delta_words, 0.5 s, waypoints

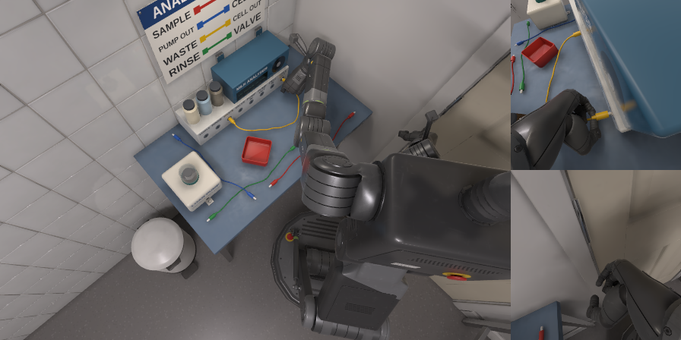R 513 827 473, -18 70 69, 98 18 8, 9, tips 17 30 106, 18 64 107, 6 44 74, -10 40 66, -22 39 60. L 143 931 746, -2 89 46, 64 -34 69, 0, tips 17 -44 103, 19 -52 106, 6 -45 63, -10 -43 56, -22 -42 52. Base. Camera 958, 1 93 38, 100 -1 0

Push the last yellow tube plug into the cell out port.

R right 0 open 1t500500500i500500500m500500500r500500499l500500500 L left 8 up 4 away 10 tipaway 1t507474478i507527476m500501500r500500500l501500499 B500500500
